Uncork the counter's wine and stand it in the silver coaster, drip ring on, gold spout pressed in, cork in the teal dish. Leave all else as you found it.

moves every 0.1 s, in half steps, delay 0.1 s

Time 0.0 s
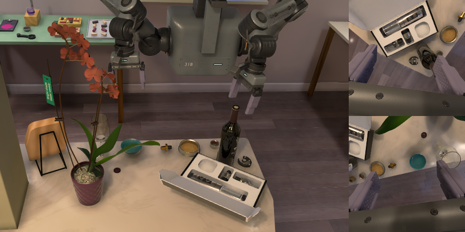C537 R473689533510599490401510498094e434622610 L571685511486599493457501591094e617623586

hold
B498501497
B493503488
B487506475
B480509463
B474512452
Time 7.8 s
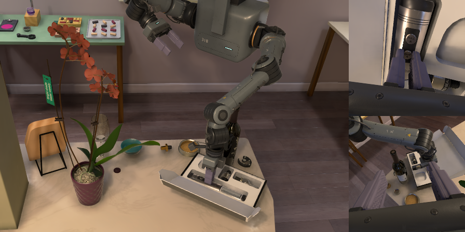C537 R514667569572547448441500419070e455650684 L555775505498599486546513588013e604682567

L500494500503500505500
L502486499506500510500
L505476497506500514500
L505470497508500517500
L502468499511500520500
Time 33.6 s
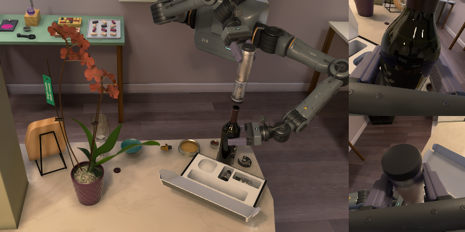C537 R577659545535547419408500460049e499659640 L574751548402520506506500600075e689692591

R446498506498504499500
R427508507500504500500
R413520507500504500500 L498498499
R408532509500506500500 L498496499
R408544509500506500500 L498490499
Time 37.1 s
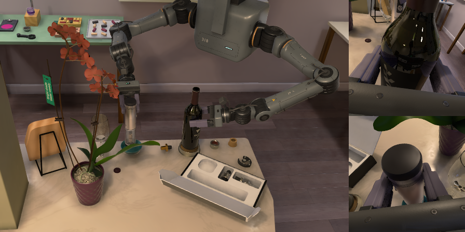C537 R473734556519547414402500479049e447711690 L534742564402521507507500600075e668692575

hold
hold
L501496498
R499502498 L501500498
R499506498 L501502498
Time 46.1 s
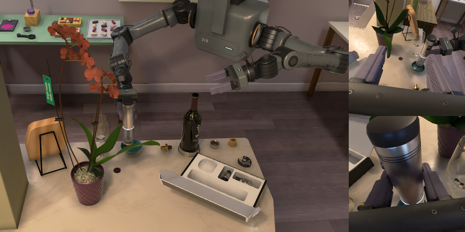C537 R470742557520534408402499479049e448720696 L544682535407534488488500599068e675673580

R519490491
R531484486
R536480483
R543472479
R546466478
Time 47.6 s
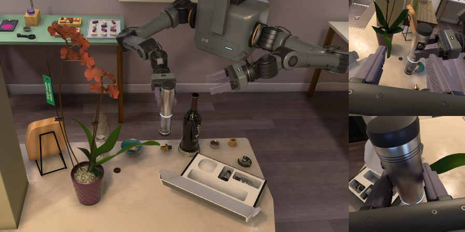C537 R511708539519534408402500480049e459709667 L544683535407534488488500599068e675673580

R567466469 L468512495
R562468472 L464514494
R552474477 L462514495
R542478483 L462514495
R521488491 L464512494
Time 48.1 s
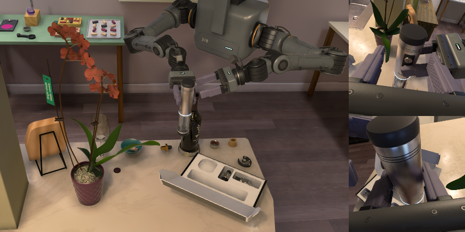C537 R528700532518534408402500480049e470703653 L535686534407535488488500599072e668672576

R505496497 L468512495
L472510496e477490492
L478508498
hold
hold
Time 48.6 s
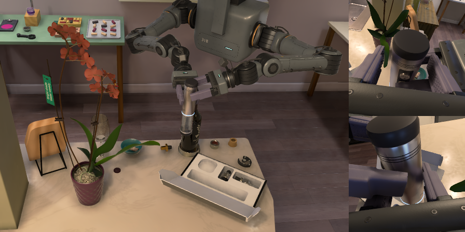C537 R529700531518534408402500480049e472702651 L527689533407534488488500599072e662671573

L500500500
R500498500 L500500500500500500460
L500500500500500500460
L501500498500500500460
hold
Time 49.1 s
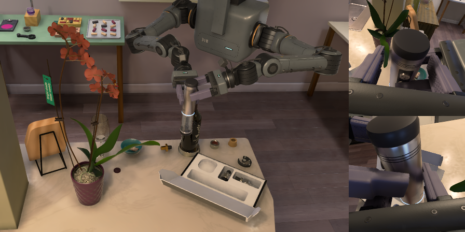C537 R529699531518534408402500480049e472702651 L527689533407534488488500599072e661671573

L500500500500500500465
hold
hold
hold
hold
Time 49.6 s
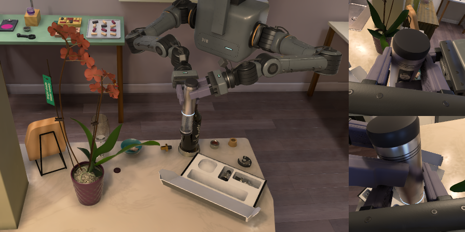C537 R529699531518534408402500480049e472702651 L527689533407534488488500599048e661671573

hold
hold
hold
R500500500500502500519
hold
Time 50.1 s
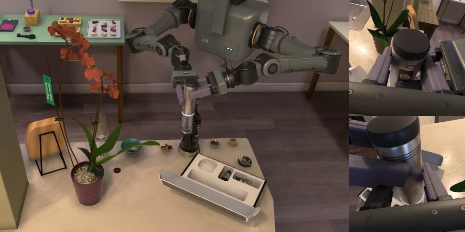C537 R529699531518534408402500480049e472702651 L527689533407534488488500599048e661671573

hold
hold
hold
hold
hold
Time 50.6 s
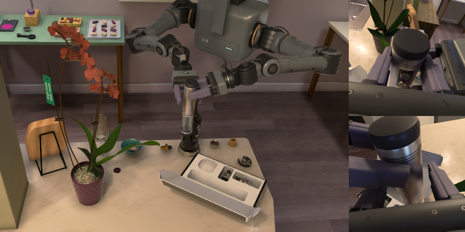C537 R529699531518534408402500481068e472702651 L527690533407535488487500599048e661671573

R498496516
R494490538
R490488557 L498500499
R494492573502498501490 L499504498499502498500
R503502584502496501500 L502514494496504491500
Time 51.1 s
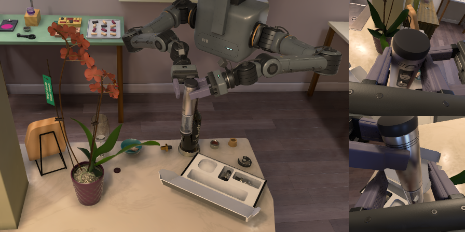C537 R528697541518534408402500481068e468703655 L527690533407535488488500599048e661671573

R512514589502494501500 L505524491496504484500
R524532590506492502500 L508538488494508476500
R533546590506492502500 L507546483492510471500
R540556586508490502500 L509550482492510469500
R546564581508488502500 L509552484493512467500
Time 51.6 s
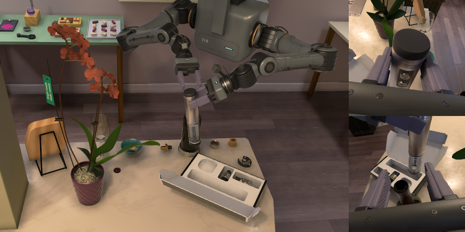C537 R534705565523537410403499475058e460708665 L528699530416553492496508600048e656667571

R549572570507488504500 L509552482491512464500
R550578560509488505500 L510552480491510464500
R550586545510486503500 L512552480491510466500
R550592531510486503500 L512552480491512466500
R549598518510486503500 L512550480493512467500
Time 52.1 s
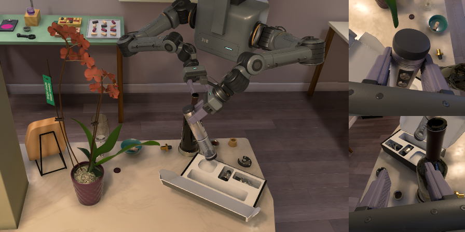C537 R547726581532545417407499464058e459718671 L531714525437577495510515598048e642660570

R544602506509484505500 L512548479491510466500
R537604500509486505500 L512550480491510464500
R532606497510486503500 L512550480491510464500
R525604493508486502500 L512552480491510466500
R519600493506488502500 L514554481492510469500
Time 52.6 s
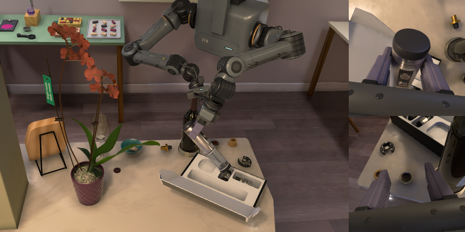C537 R558755582541554426413499451058e465731675 L535729519464593494526516595048e622655570

R514588496506492502500 L512560480492510471500e429526501
R509570496505494504500 L511566482492510471500e432542499
R503540497503496503500 L510570486493508473500e431548501
R500514500 L508568486494508476500e436546507
L508558488495506480500e443538509
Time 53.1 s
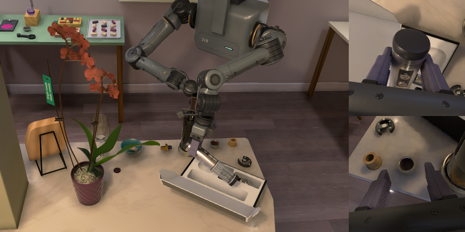C537 R561773581544557431416499446058e469737677 L538747515489599490538514591048e602663571

L507544490494504484500e456534508
L504526493497502489500
hold
hold
L502496499498500499500
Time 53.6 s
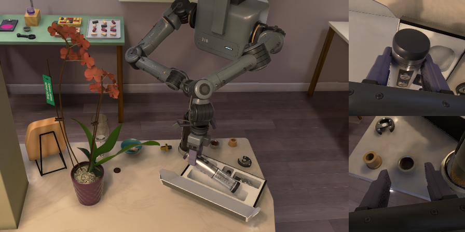C537 R561773581544558431416499446058e469737677 L539755513498599488542512590048e592671573

hold
L500498500
hold
R504508493 L500506500
R511516484 L500516500501502498500
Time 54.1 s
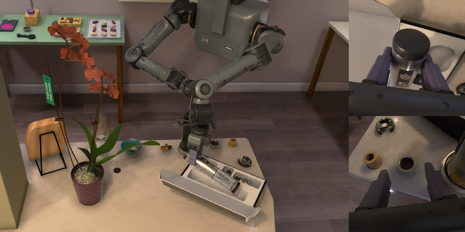C537 R561773581544557431416499446058e469737677 L539755513498599487542512590048e593670573

R517524478 L501528502501502496500
R520528472 L499534502
R521528471 L500536500499500498500
R518528472501498498500 L501536498497500495500e490530499
R515522475 L500532500497500495500e487532503
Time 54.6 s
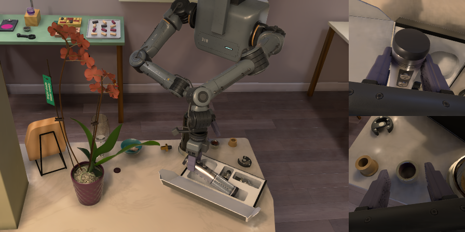C537 R566780574545557431416500445058e475740672 L539764513500599488543511589048e591675573

R512518480 L497528503497500495500
R511512484 L498520501497500495500
R510508488498500499467 L496512499497500495500
R502506492 L498508499
L499504502499500498512
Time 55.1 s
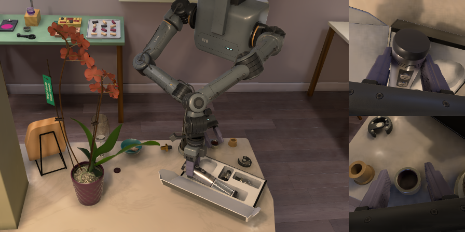C537 R569784570545557431416500445057e479741669 L538771513503599486544511589048e587682574

hold
L500500500
hold
hold
hold
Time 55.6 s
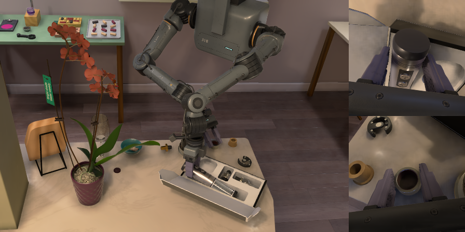C537 R569784570545557431416500445041e479742669 L538771514504599486544511589060e587682574

hold
L504492499501500504500
L509482496504500509500
L519474493508502517500
L525472493509504521460
